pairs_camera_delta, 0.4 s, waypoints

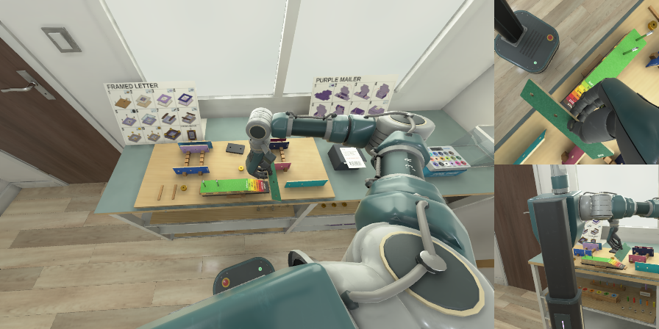R 79 36 621, 62 42 67, -76 53 37, 0, tips 15 40 124, 20 56 125, 4 53 125, -13 50 121, -27 51 109. Base. Head -18 56. Camera 1467, 0 -56 -83

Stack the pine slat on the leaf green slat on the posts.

position x=-45 y=-5 z=+5 rotation rx=-0.8 ry=+22.0 rz=+13.5 thumb thumb_x=+0 thumb_y=+14 thumb_z=-5 index index_x=+0 index_y=-8 index_z=-3 middle middle_x=+0 middle_y=-4 middle_z=-2 ring ring_x=+0 ring_y=-1 ring_z=+0 little little_x=-1 little_y=+1 little_z=+0 | base forward=+0 left=+0 turn_left=+0.0
